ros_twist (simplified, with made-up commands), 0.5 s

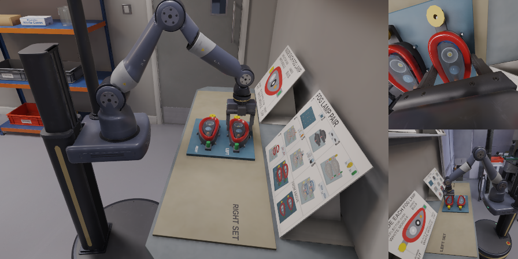R 556 -24 58, 1 -1 -100, 99 -13 1, 82. Base. Camera 307 -953 625, 6 85 -52, 100 -7 -1

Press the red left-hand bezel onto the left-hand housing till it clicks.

twist: {linear: {x: 0.002, y: -0.001, z: 0.020}, angular: {x: 0.00, y: 0.00, z: 0.00}}
gripper: {position: 0.070}
cmd_vel: {linear: {x: 0.000, y: 0.000}, angular: {z: 0.000}}
